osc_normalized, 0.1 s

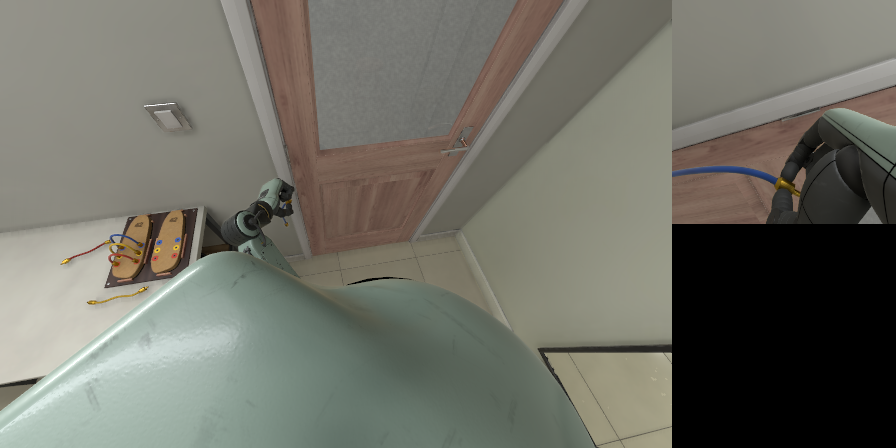R 307 464 1026, 59 -14 -79, 54 80 26, 3, tips 22 39 129, 24 68 130, 8 54 76, -14 52 67. Base. Head 43 60. Camera 79 45 1656, 37 34 -87, 68 -74 0

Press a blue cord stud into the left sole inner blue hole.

[-0.002, 0.002, 0.059, 0.000, 0.000, 0.000, 1.00, 0.000, 0.000, 0.000, 0.000, 0.000, 0.000, 0.000, 0.000, 0.000, 0.000, 0.000, 0.000, 0.000, 0.000, 0.000, 0.000, 0.000]
